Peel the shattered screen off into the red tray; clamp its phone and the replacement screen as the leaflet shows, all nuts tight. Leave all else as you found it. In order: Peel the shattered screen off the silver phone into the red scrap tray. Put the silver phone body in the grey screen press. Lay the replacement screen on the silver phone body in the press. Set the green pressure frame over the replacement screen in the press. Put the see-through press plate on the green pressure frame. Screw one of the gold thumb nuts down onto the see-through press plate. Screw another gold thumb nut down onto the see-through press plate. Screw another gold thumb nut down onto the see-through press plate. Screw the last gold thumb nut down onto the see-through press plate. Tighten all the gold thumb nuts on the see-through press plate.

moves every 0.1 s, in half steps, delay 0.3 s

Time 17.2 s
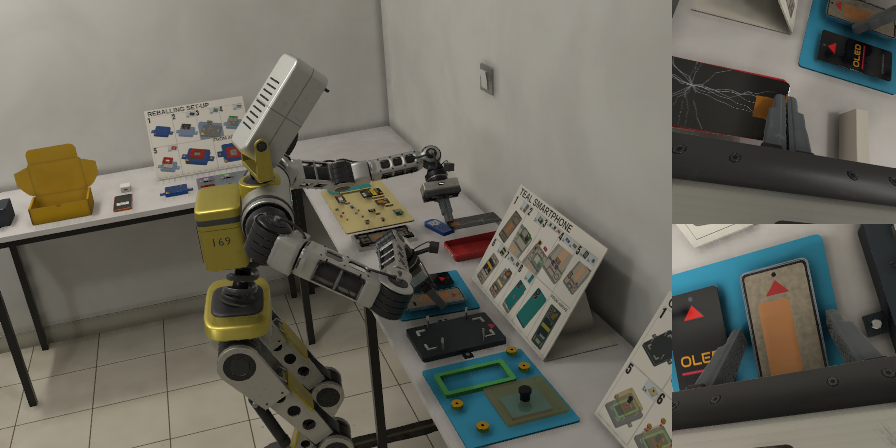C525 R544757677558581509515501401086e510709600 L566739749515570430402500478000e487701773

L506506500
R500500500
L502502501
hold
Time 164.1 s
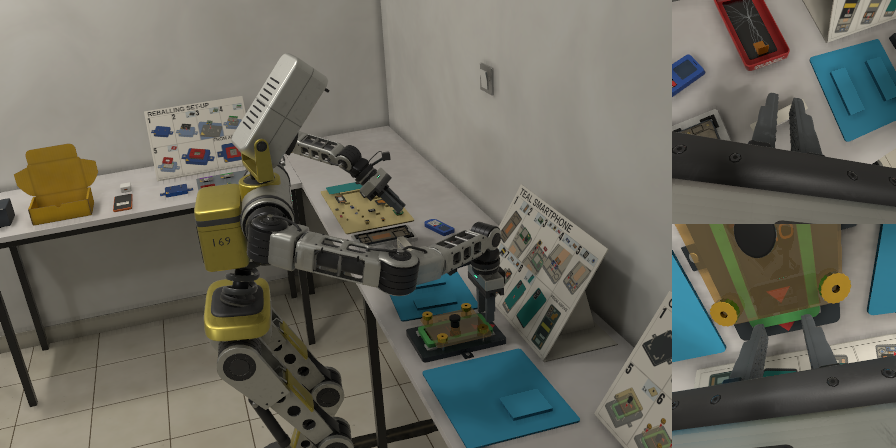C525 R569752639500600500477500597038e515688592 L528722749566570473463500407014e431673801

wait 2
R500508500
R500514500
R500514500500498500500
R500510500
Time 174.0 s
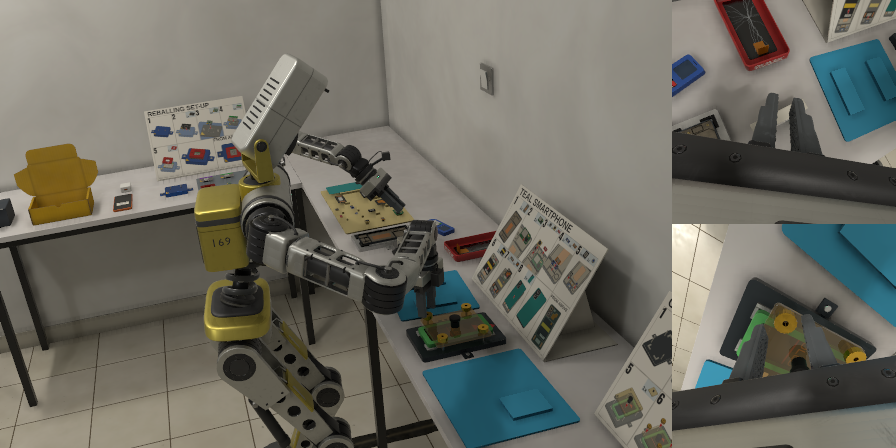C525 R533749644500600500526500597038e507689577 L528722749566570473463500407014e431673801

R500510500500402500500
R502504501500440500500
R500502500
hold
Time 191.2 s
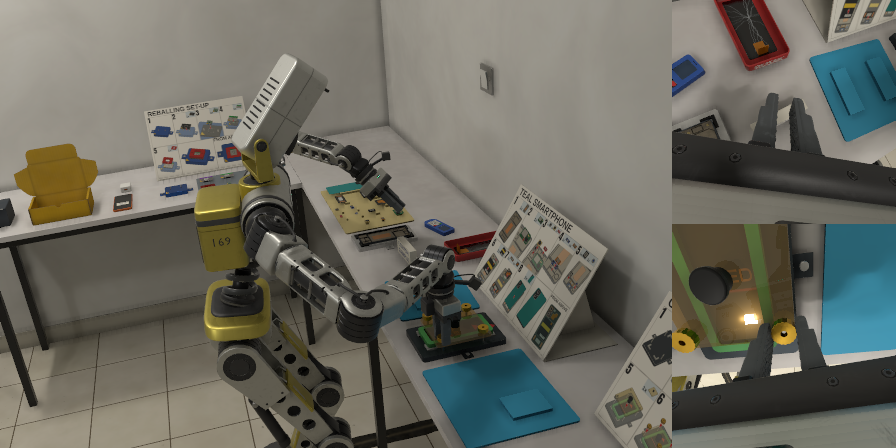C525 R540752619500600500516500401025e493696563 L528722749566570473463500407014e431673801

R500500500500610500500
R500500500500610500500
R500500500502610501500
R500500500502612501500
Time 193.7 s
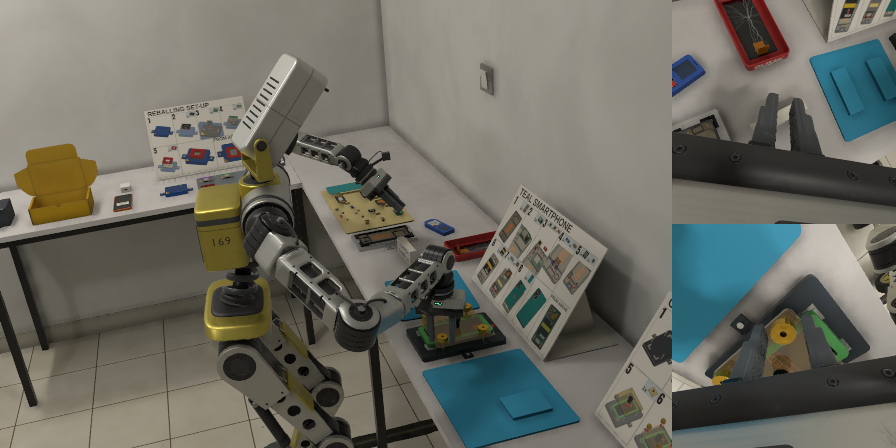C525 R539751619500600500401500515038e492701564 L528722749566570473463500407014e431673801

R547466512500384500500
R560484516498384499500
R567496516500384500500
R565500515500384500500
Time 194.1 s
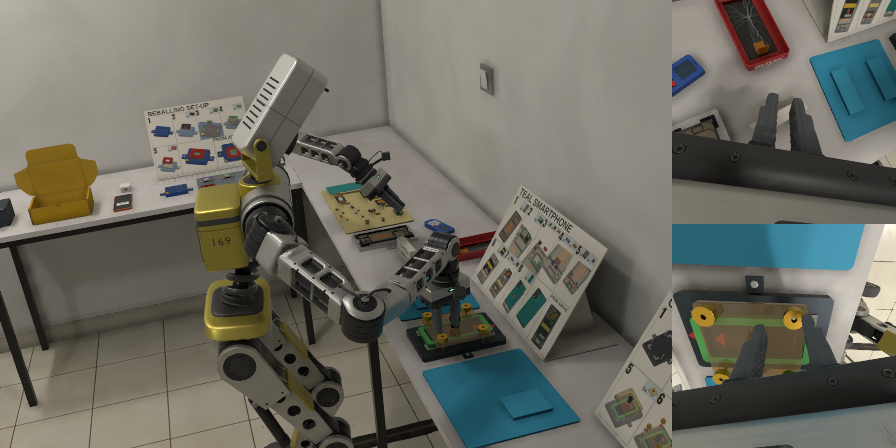C525 R545743620500600500425500434038e497696567 L528722749566570473463500407014e431673801

R559506515501384498500
R551514512501384498500
R537524509501384498500
R522530505501384498500
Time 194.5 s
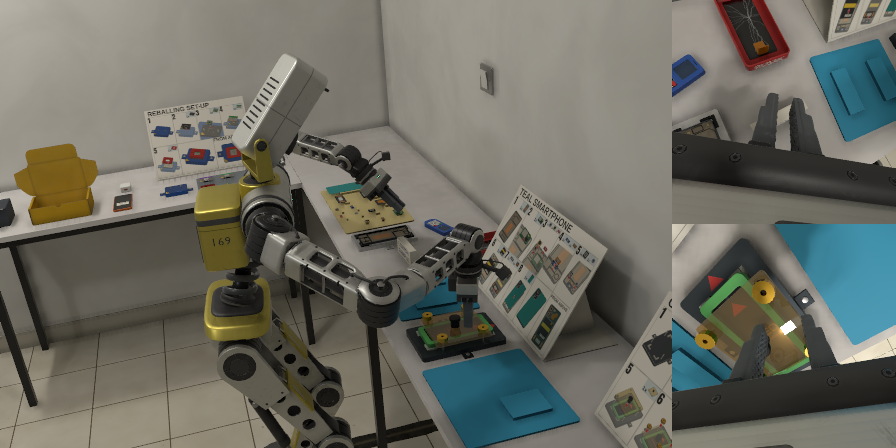C525 R560743624499600500513500401038e505694576 L528722749566570473463500407014e431673801

R510530502501384498500
R504526501501388498500
R502520501501410498500
R500516500500438500500
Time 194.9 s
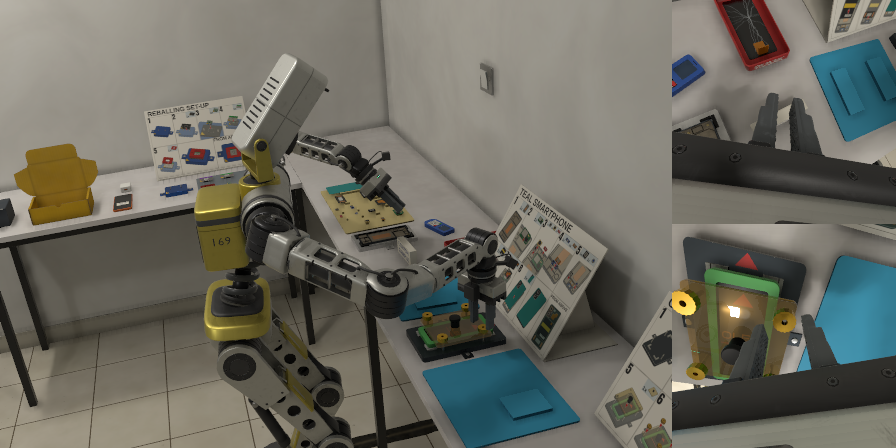C525 R565749625499600500578500437038e508693580 L528722749566570473463500407014e431673801

R498508499500468500500
hold
R500500500
hold
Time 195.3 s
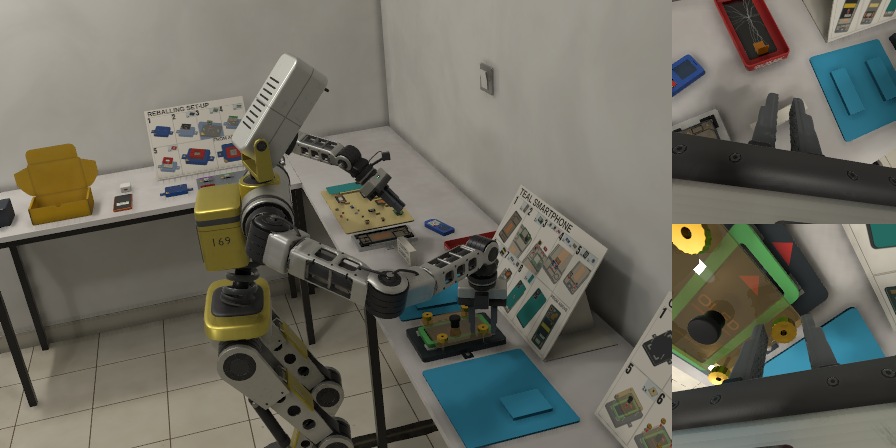C525 R565752625500600500598500482038e508694580 L528722749566570473463500407014e431673801

R500500500500500500478
hold
hold
hold
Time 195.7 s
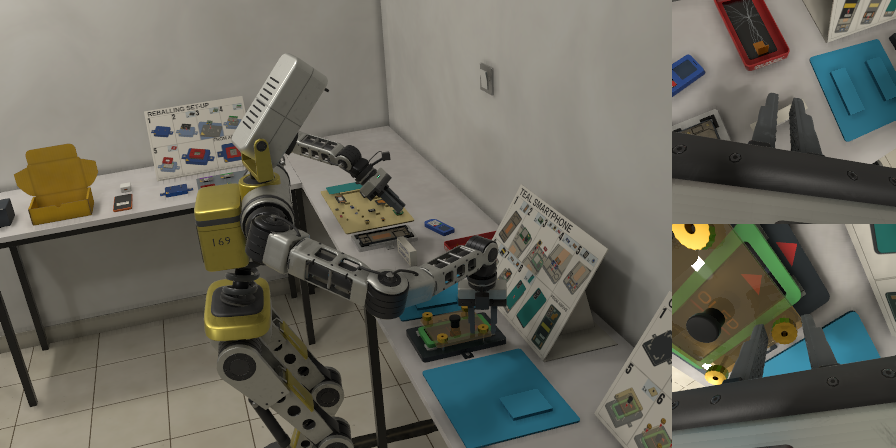C525 R565752625500600500598500482025e508694580 L528722749566570473463500407014e431673801

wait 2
R500500500500546500500
R500500500500592500500
R500500500500608500500
R500500500500610500500
R500500500500610500500
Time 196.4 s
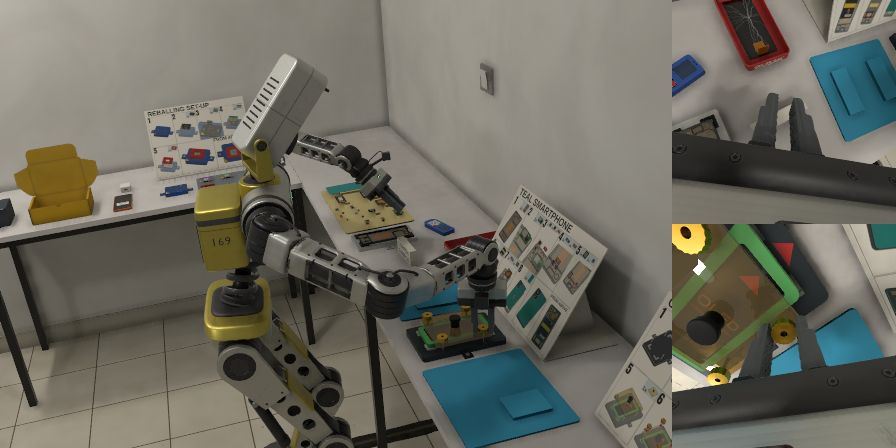C525 R565752625500600500592500460025e508694581 L528722749566570473463500407014e431673801

R500500500500610500500
R500500500502610501500
R500500500502610501500
R500500500500610500500
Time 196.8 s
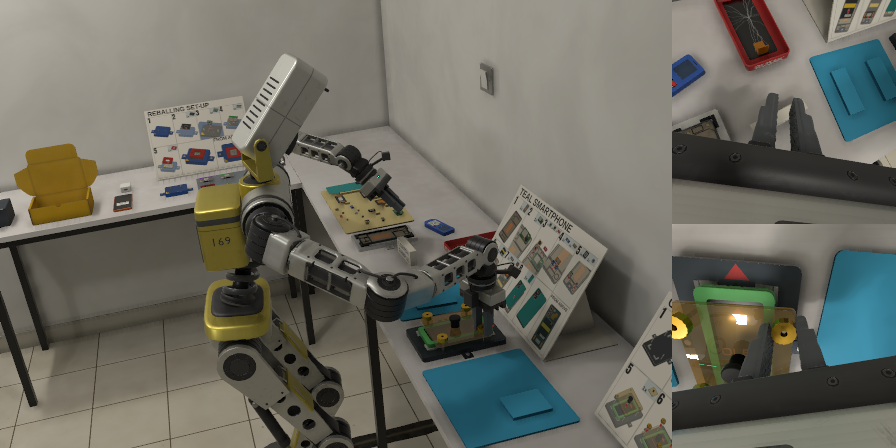C525 R565752625500600500533500406025e507696581 L528722749566570473463500407014e431673801

R500500500499610502500
R500500500500610500500
R500500500500612500500
R500500500500612500500
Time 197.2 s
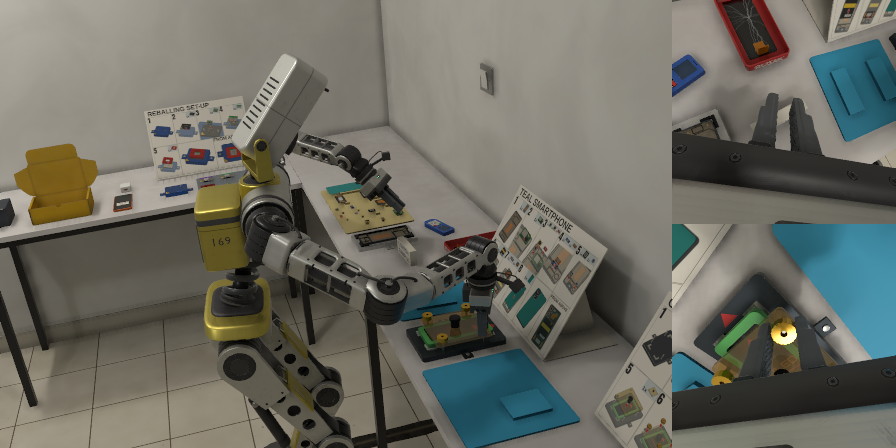C525 R565752625500600500454500411025e507699582 L528722749566570473463500407014e431673801

R500500500500612500500
R500500500500610500500
R500500500500604500500
R500500500500566500500
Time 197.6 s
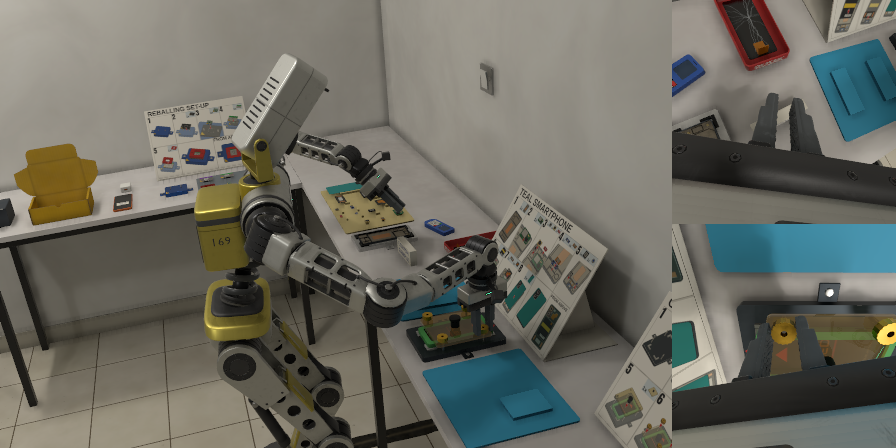C525 R565752625500600500404500474026e506701583 L528722749566570473463500407014e431673801

R500500500500524500500
hold
hold
R500500500500520500500
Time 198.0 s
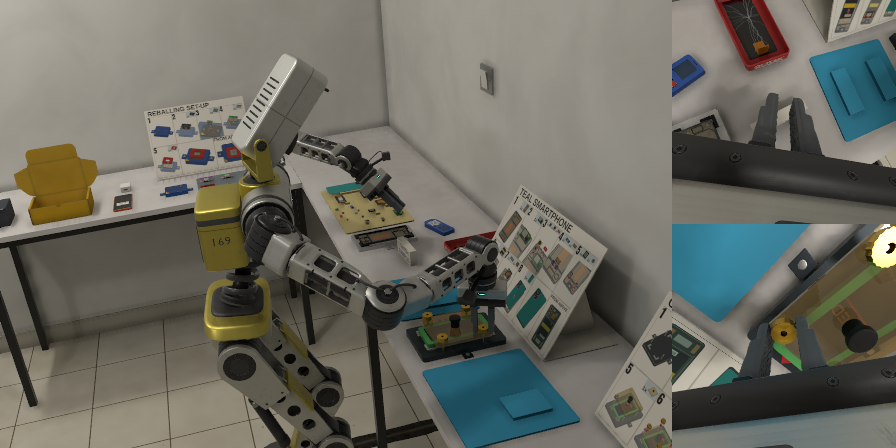C525 R565752625500600500405500532025e506703584 L528722749566570473463500407014e431673801

R500500500500538500500
R500500500500528500500
hold
R500500500500502500500
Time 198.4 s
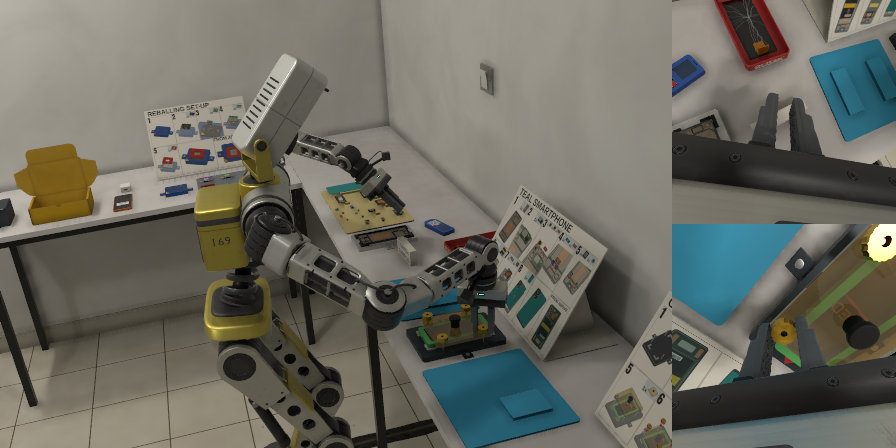C525 R565752625500600500409500541025e506703584 L528722749566570473463500407014e431673801

hold
R500500500500500500513
hold
hold
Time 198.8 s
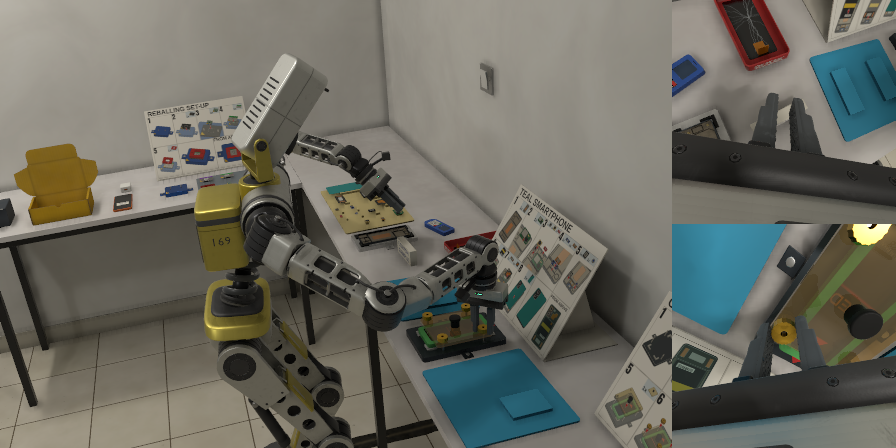C525 R565752625500600500413500549025e506703584 L528722749566570473463500407014e431673801

hold
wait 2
R500494500500452500500
R500486500500404500500
R500480500500386500500
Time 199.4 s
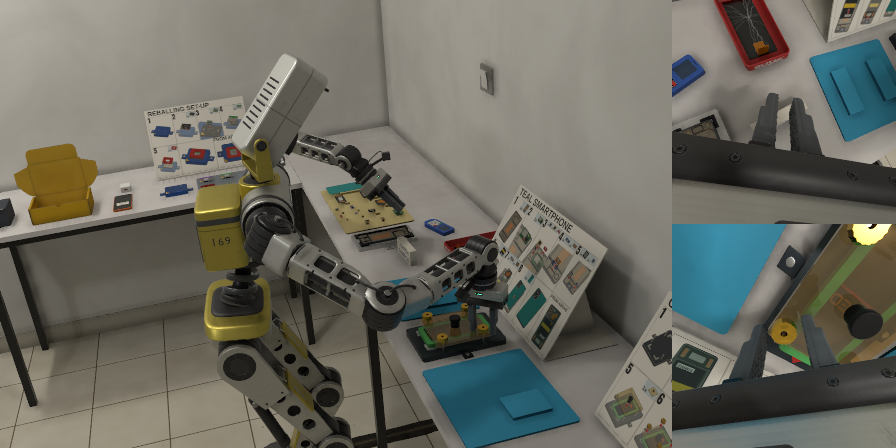C525 R565752625500600500413500549038e506703584 L528722749566570473463500407014e431673801

R499476502500384500500
R498470510500384500500
R495468517500384500500
R493474527500384500500
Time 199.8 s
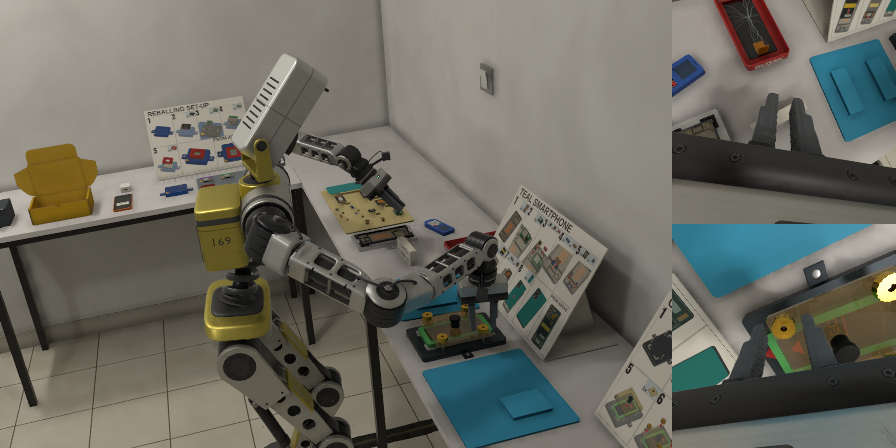C525 R565748625500600500404500473038e507699582 L528722749566570473463500407014e431673801

R489482537500384500500
R490492541500384500500
R489498543500384500500
R489500543500384500500
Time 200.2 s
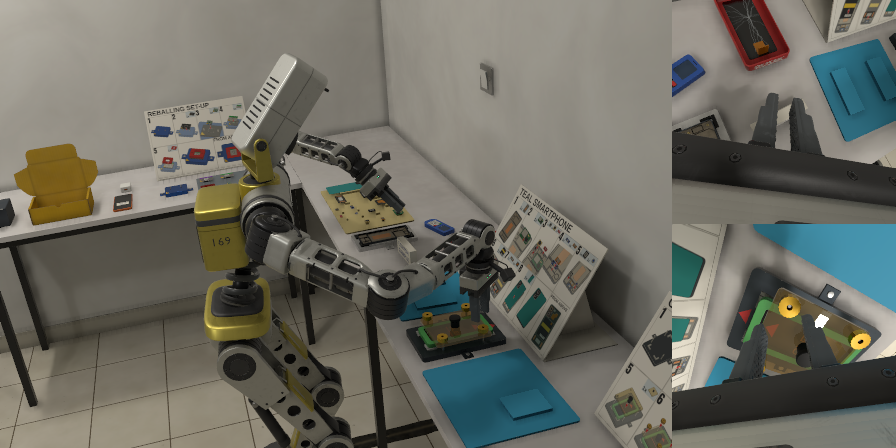C525 R563743631500600500459500409038e509695583 L528722749566570473463500407014e431673801

R491500544500384500500
R491500539500384500500
R492502536500384500500
R492506531500384500500
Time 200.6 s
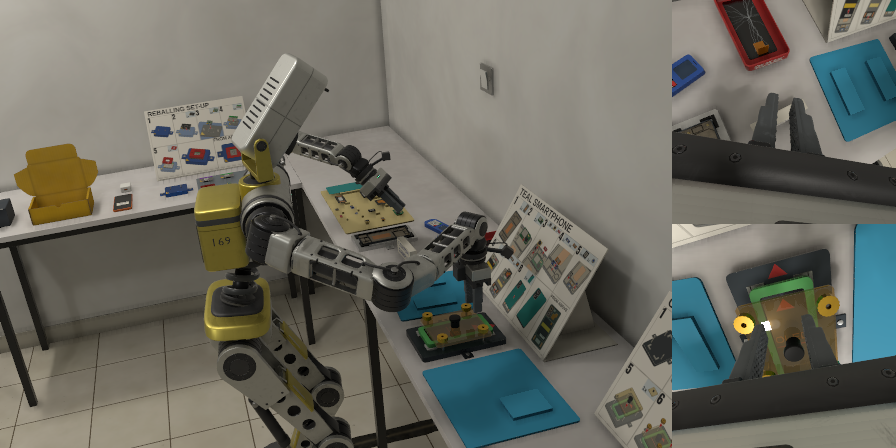C525 R561742641500600500553500415038e512693588 L528722749566570473463500407014e431673801

R492510529502384501500
R495514524500384500500
R498518516500386500500
R497522512500384500500
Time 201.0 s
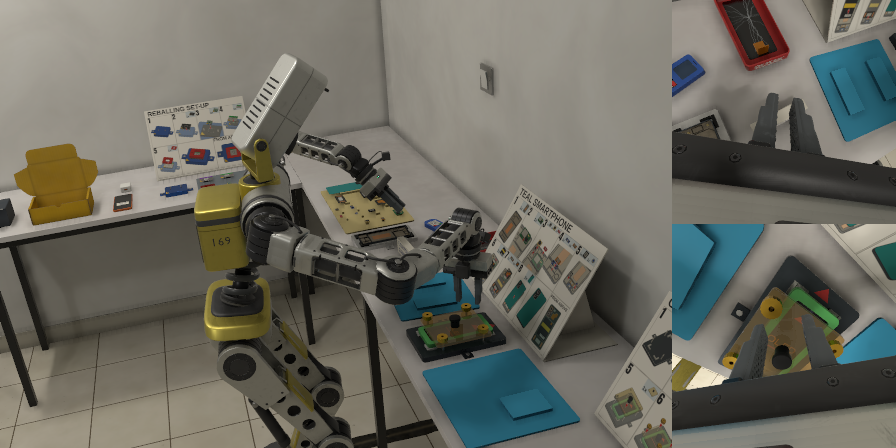C525 R559743647500600500597500476038e514691591 L528722749566570473463500407014e431673801

R498522506500384500500
R499520502500384500500
R500516500500384500500
R500514500500384500500
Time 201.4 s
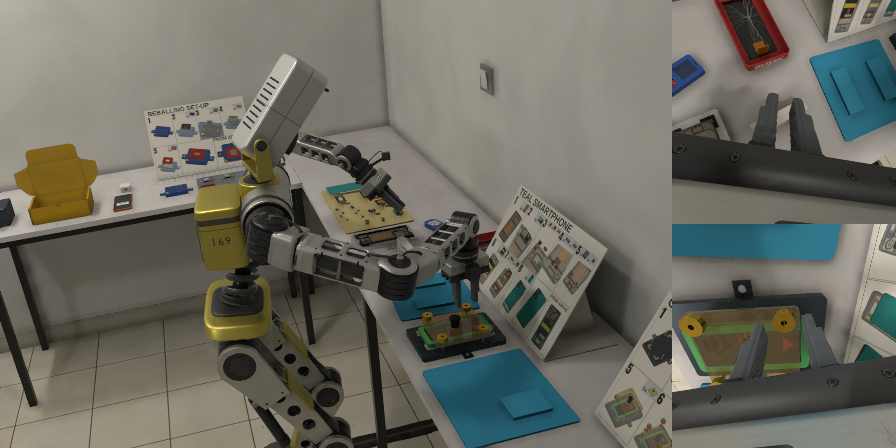C525 R559748650500600500574500567038e514691593 L528722749566570473463500407014e431673801

R500512500500388500500
R500508500500408500500
R500506500500432500500
R500504500500462500500
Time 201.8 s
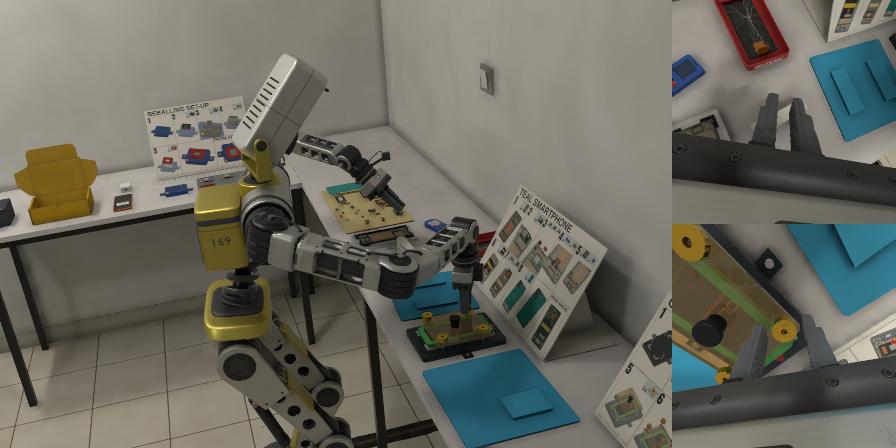C525 R559751650500600500508500600038e515691593 L528722749566570473463500407014e431673801

hold
hold
R500500500500500500478
hold
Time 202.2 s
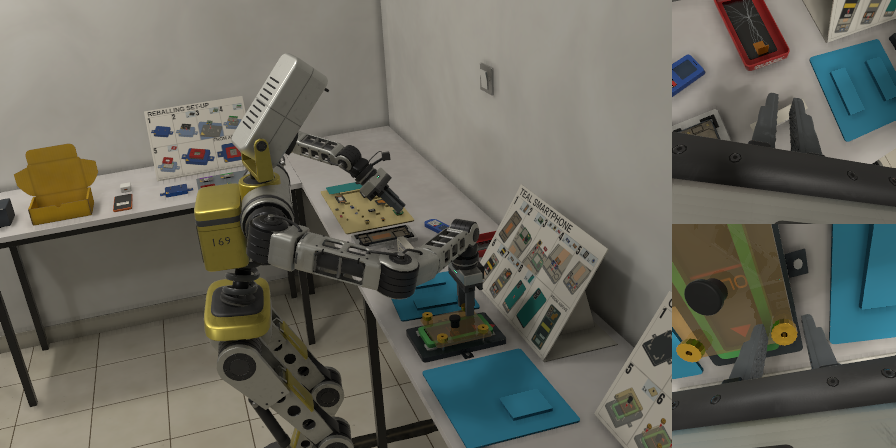C525 R559752650500600500476500597038e515690593 L528722749566570473463500407014e431673801

hold
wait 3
R500500500500548500500
R500500500500594500500
R500500500500610500500
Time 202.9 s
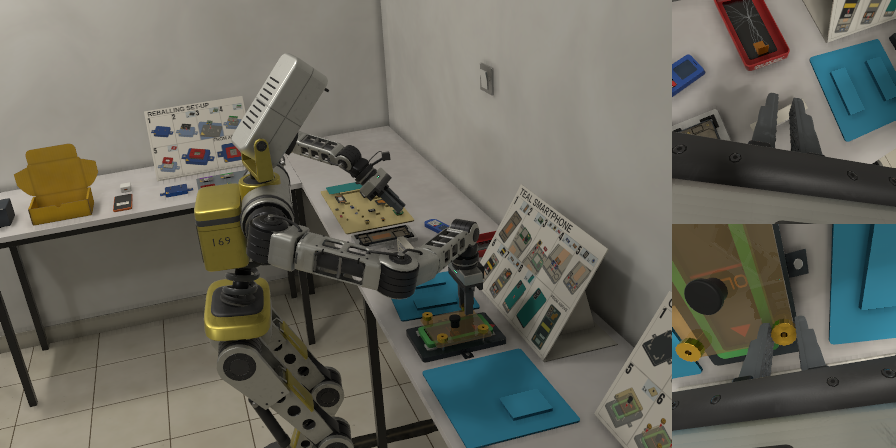C525 R559752650500600500476500597025e515690593 L528722749566570473463500407014e431673801

R500500500500612500500
R500500500500612500500
R500500500500612500500
R500500500500612500500
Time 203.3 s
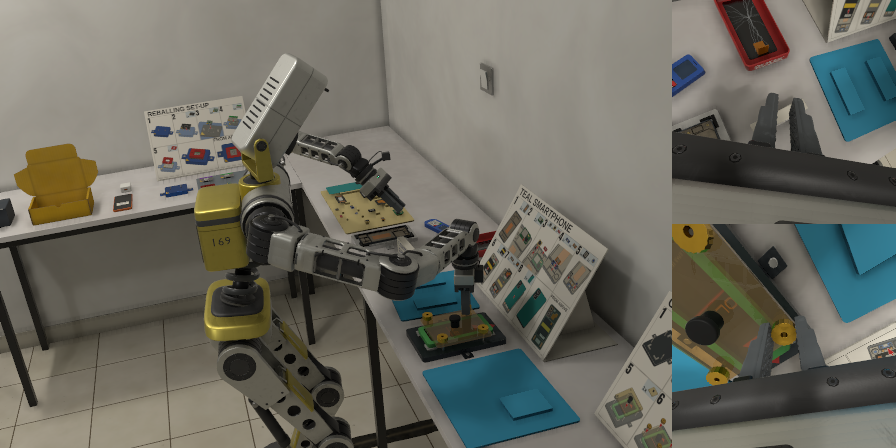C525 R559752650500600500540500592025e514692593 L528722749566570473463500407014e431673801

R500500500500612500500
R500500500500612500500
R500500500500612500500
R500498500500612500500
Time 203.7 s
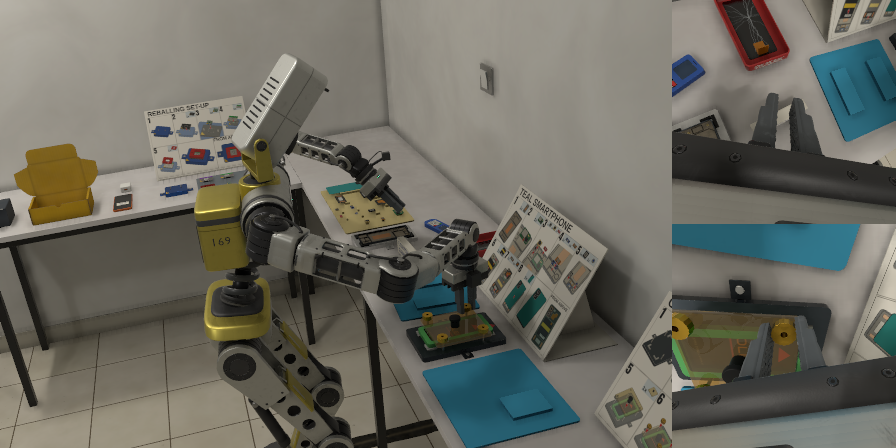C525 R559752650500600500595500531025e514694594 L528722749566570473463500407014e431673801

R500498500500612500500
R500498500500612500500
R500498500500612500500
R500498500500612500500e495518502
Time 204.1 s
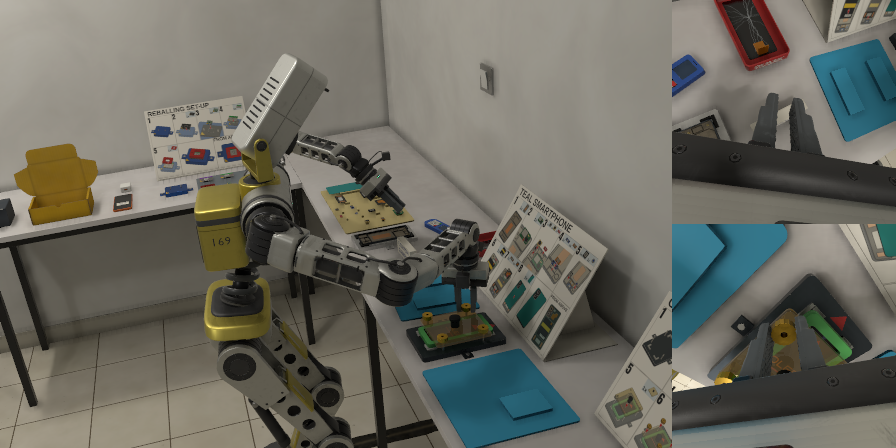C525 R559752650500600500587500450025e513696594 L528722749566570473463500407014e431673801

R498498499500612500500
R498498499500612500500
R500498500500612500500
R500498500500612500500
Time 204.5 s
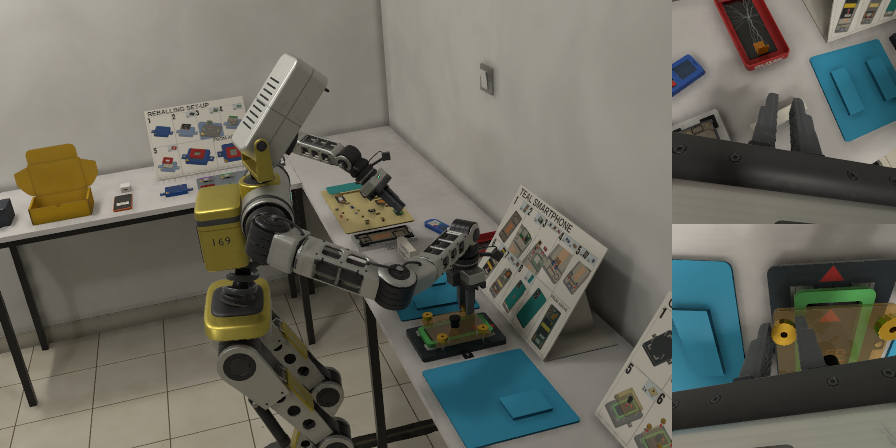C525 R559752650500600500510500400025e513699595 L528722749566571473463500407014e431673801

R500498500500612500500
R500498500500610500500
R500498500500610500500
R500498500500612500500
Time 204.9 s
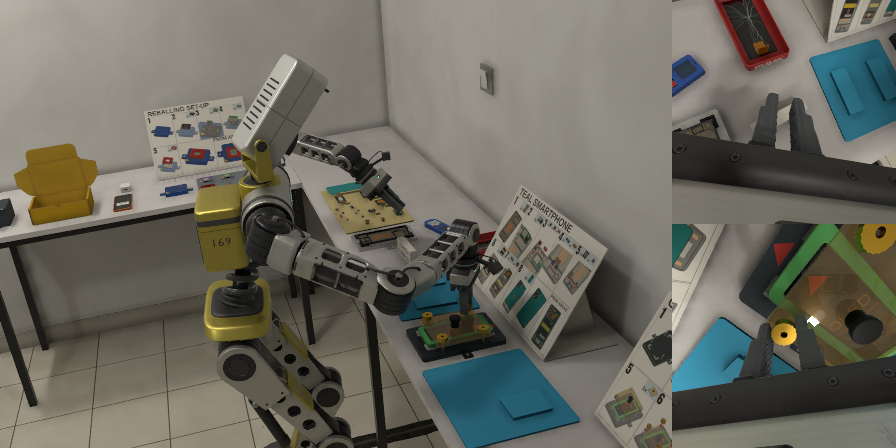C525 R559752650500600500440500420025e512702596 L528722749566570473463500407014e431673801

R500498500500606500500
R500498500500566500500
hold
R500498500500504500500
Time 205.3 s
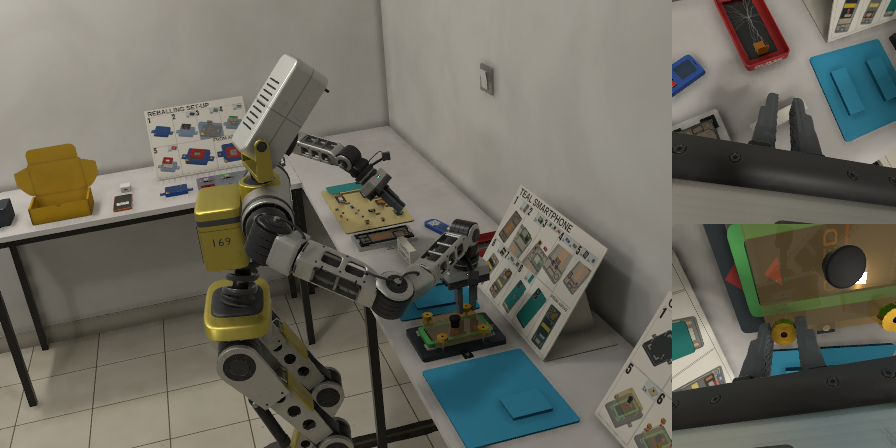C525 R559752650500600500400500499025e511706597 L528722749566570473463500407014e431673801

hold
hold
hold
hold
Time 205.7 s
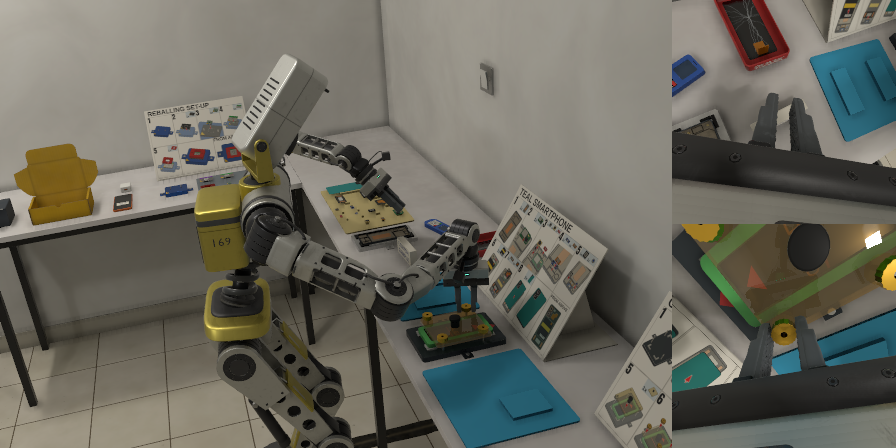C525 R559752650500600500400500509025e510706597 L528722749566570473463500407014e431673801

R500496500
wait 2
R500496500500518500500
R500496500500534500500
R500496500500526500500
R500496500500510500500
hold
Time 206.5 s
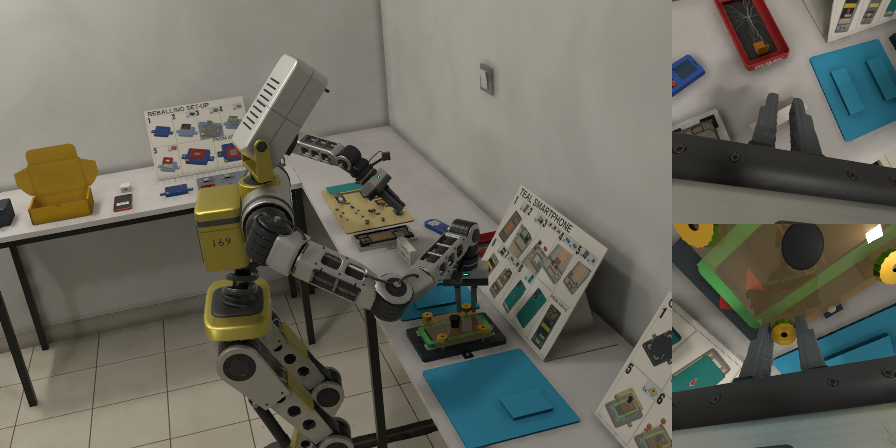C525 R559752650500600500403500524025e510707598 L528722749566570473463500407014e431673801

hold
R500496500500500500513
hold
R497498501500500500500
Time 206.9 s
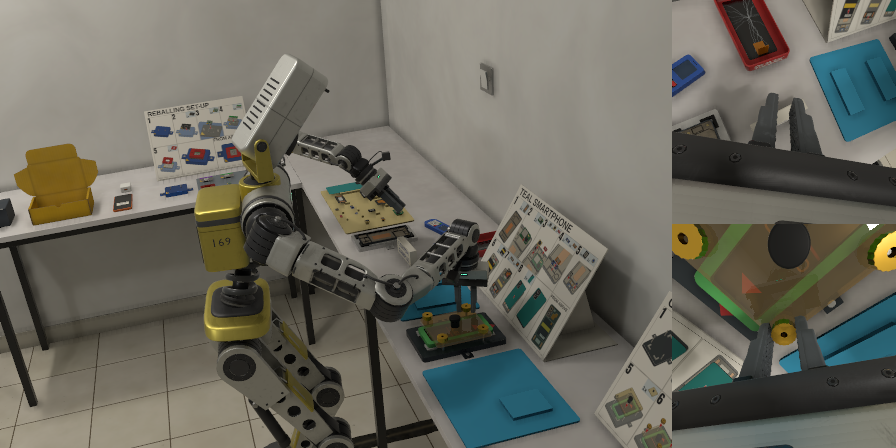C525 R559752650500600500403500526025e510707598 L528722749566570473463500407014e431673801

hold
R500502500
hold
hold
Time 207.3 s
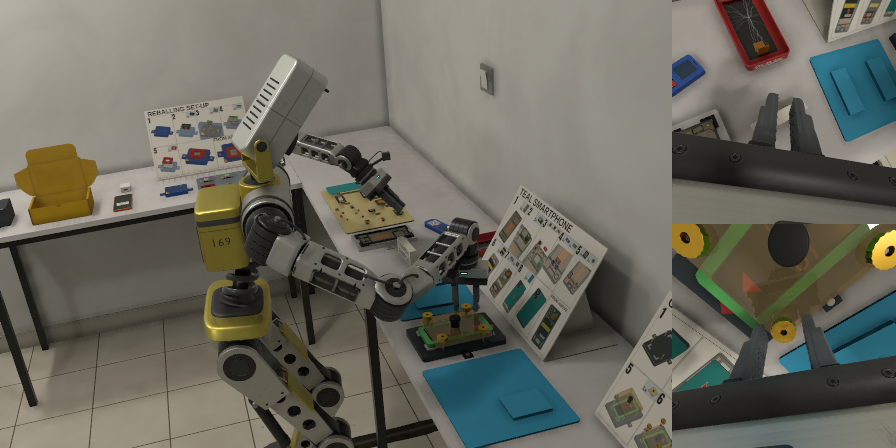C525 R559751650500600500403500526038e510706598 L528722749566570473463500407014e431673801

hold
hold
hold
R500502500
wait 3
R500500500500452500500
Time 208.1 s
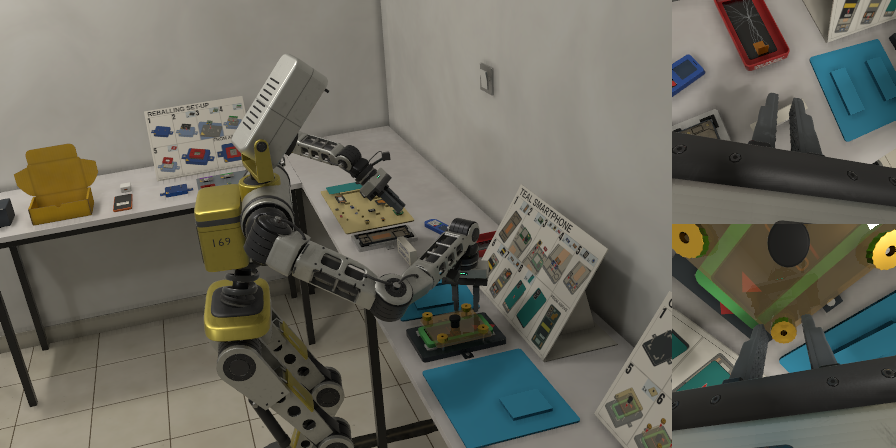C525 R559752650500600500403500526038e510707598 L528722749566570473463500407014e431673801

R500500500500404500500
R501500498500386500500
R498500499500384500500
R500498500500384500500
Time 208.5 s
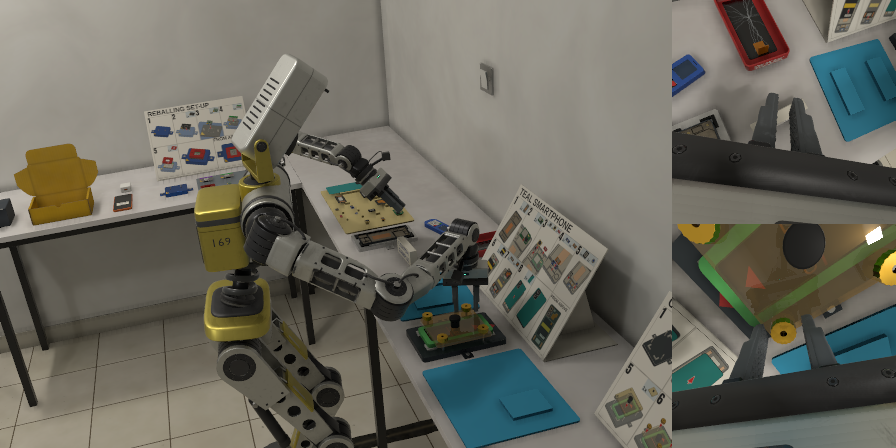C525 R559752650500600500400500491038e511705597 L528722749566570473463500407014e431673801

R500500500500384500500
R500500500500384500500
R500500500500384500500
R500498500500384500500
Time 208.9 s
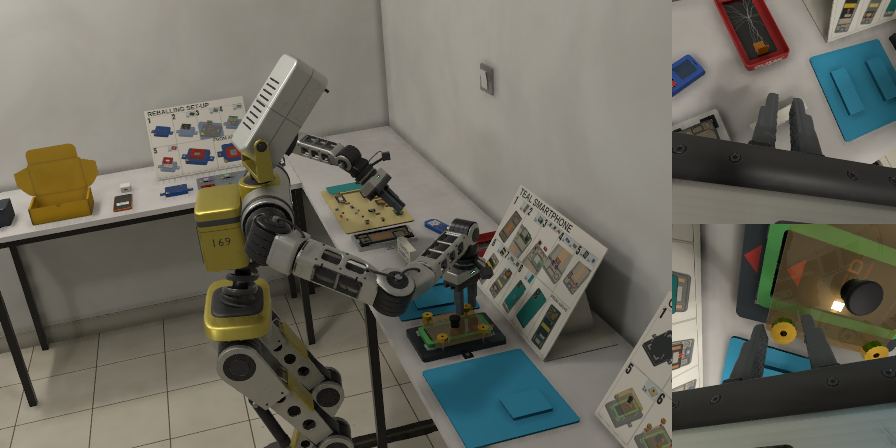C525 R559752650500600500442500418038e512701595 L528722749566570473463500407014e431673801

R501500498500384500500
R500500500500384500500
R500500500502386501500
R500500500502384501500
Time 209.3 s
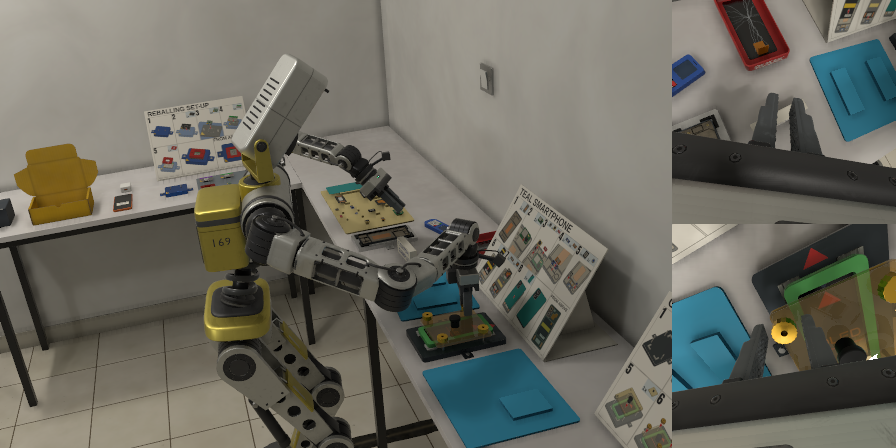C525 R559752650500600500526500403038e513698594 L528722749566570473463500407014e431673801

R500500500500384500500
R500500500500384500500
R500500500500384500500
R500500500500384500500
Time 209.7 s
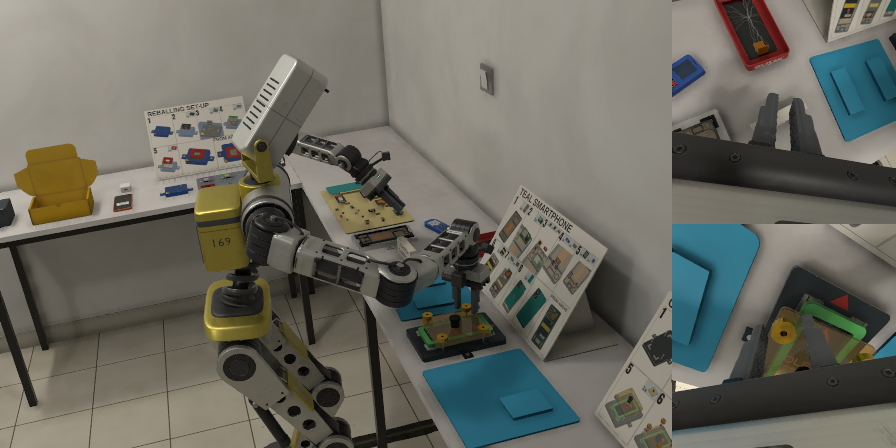C525 R559752650500600500594500467038e514695594 L528722749566570473463500407014e431673801

R500500500500384500500
R500498500500384500500
R500500500500384500500
R500500500500384500500
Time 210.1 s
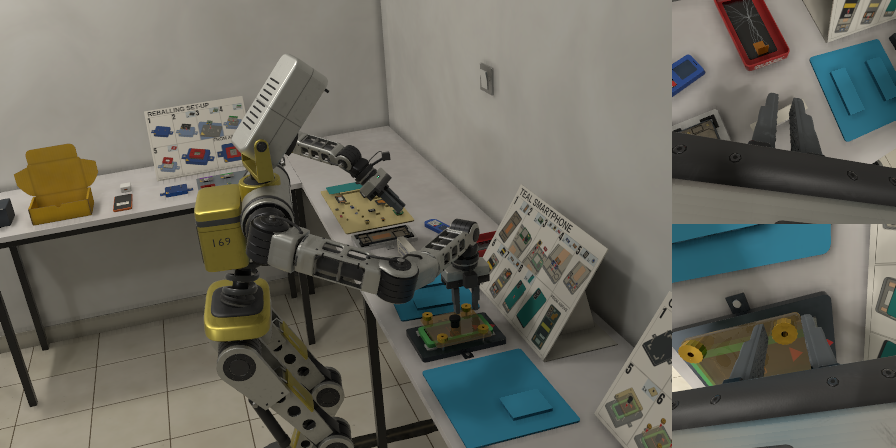C525 R559752650500600500586500551038e514693594 L528722749566570473463500407014e431673801

R500500500500386500500
R500500500500386500500
R500500500500392500500
R500500500500432500500
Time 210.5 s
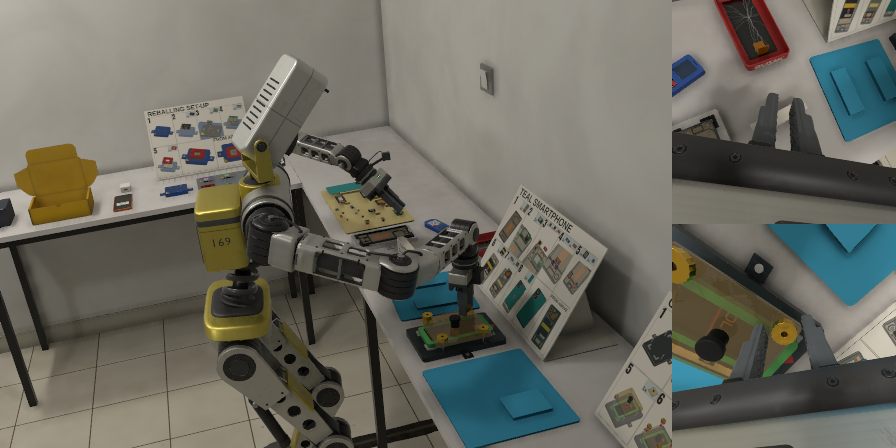C525 R559752650500600500527500596038e515691593 L528722749566570473463500407014e431673801

R500500500500476500500
hold
hold
R500500500500500500478
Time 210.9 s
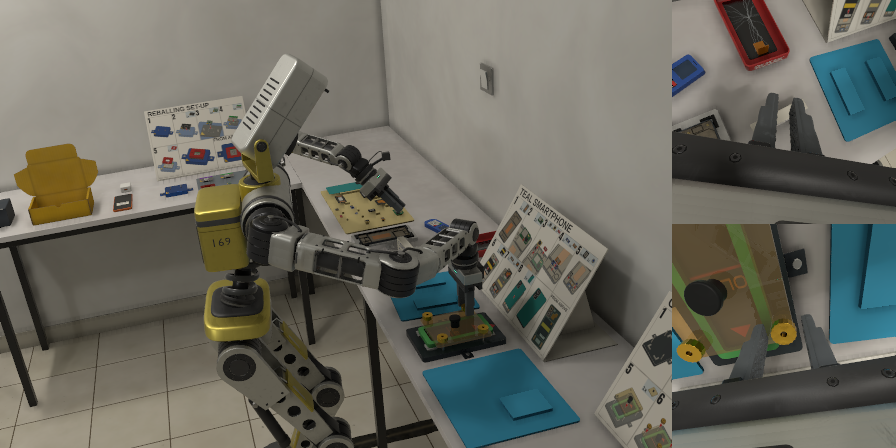C525 R559752650500600500475500597038e515689593 L528722749566570473463500407014e431673801

hold
hold
hold
hold
hold
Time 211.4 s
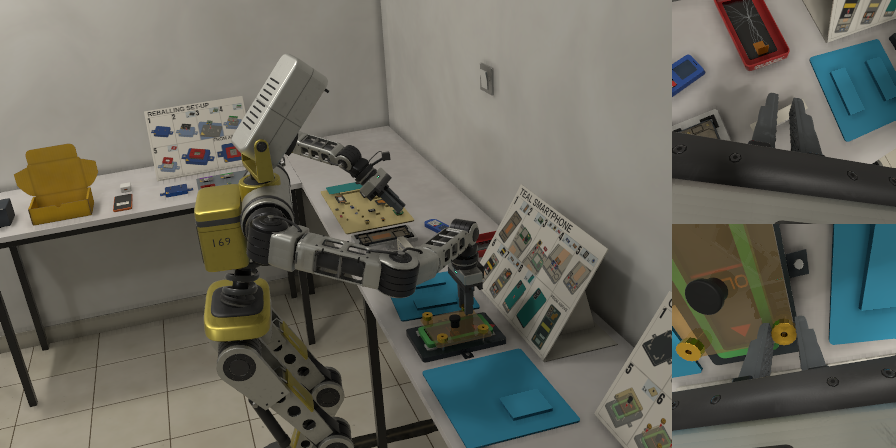C525 R559752650500600500475500597025e515689593 L528722749566570473463500407014e431673801

R500500500500548500500
R500500500500594500500
R500500500500610500500
R500500500500612500500
R500500500500612500500e497516503
R500500500500612500500
